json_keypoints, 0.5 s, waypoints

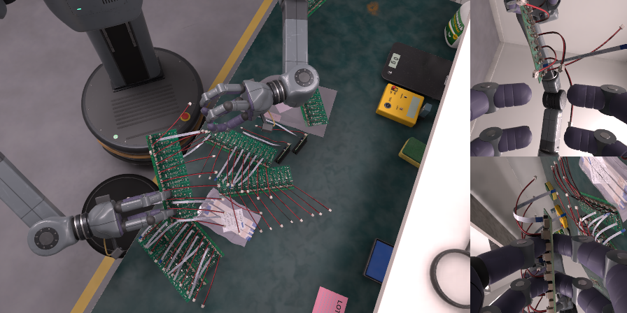R 773 39 158, -1 99 -14, -41 -13 -90, 0, tips 22 -7 175, 22 9 175, -22 10 174, -22 -6 174. L 613 180 232, 4 -100 -2, 13 -1 99, 30, tips 22 25 156, 22 -24 156, -22 -24 156, -22 24 156. Camera 1043 114 1006, -36 13 -92, 32 95 1
{"right": {"points": [774.3, -80.2, 174.6, 777.5, 40.0, 167.3, 769.3, 37.4, 149.2], "thumb": [22.2, -6.7, 174.5], "index": [22.1, 8.8, 174.6], "middle": [-22.1, 10.2, 174.0], "ring": [-22.1, -5.6, 174.2]}, "left": {"points": [608.1, 300.3, 233.7, 616.3, 180.2, 256.2, 609.7, 180.7, 207.1], "thumb": [22.1, 24.5, 155.9], "index": [22.1, -24.3, 155.5], "middle": [-22.1, -24.5, 155.7], "ring": [-22.1, 24.3, 155.8]}}

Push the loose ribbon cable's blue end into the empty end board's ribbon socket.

{"right": {"points": [774.3, -80.2, 174.6, 777.5, 40.0, 167.2, 769.4, 37.4, 149.2], "thumb": [22.5, 31.4, 147.5], "index": [22.1, -45.0, 129.6], "middle": [-22.1, -42.9, 130.0], "ring": [-22.1, 44.3, 132.2]}, "left": {"points": [598.9, 286.1, 230.2, 617.2, 166.5, 250.0, 596.3, 166.2, 204.7], "thumb": [22.1, 24.4, 155.9], "index": [22.1, -24.1, 155.6], "middle": [-22.1, -24.6, 155.6], "ring": [-22.1, 24.5, 155.7]}}
